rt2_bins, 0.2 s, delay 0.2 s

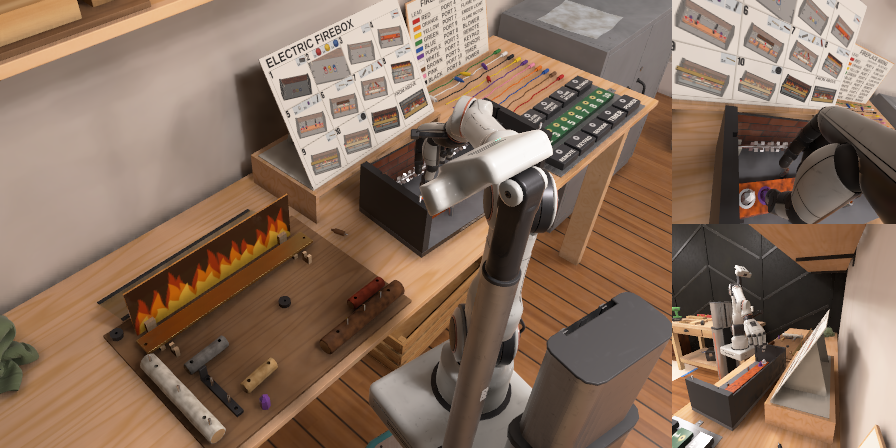R 525 -217 168, 5 12 -99, 91 -42 -1, 20, tips 22 38 176, 21 97 178, 9 62 105, -14 57 94, -31 55 85. Base. Camera -438 666 1199, 61 -40 -68, -54 -84 0

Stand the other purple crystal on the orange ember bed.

0 125 164 133 126 130 127 219 128 128 128 128 128 128 128 128 128 128 128 128 128 128 128 128 128 128
